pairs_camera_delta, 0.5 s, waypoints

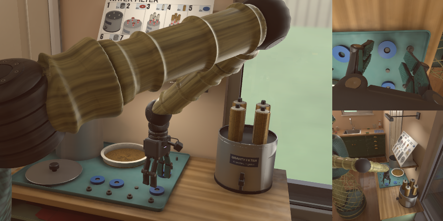R -31 227 1178, -3 96 29, -56 23 -80, 70. Base. Camera 631, 3 -95 -30

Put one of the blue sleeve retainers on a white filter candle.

position x=+1 y=+33 z=+12 rotation rx=+0.1 ry=+0.1 rz=+0.1 | base forward=+0 left=+0 turn_left=+0.0
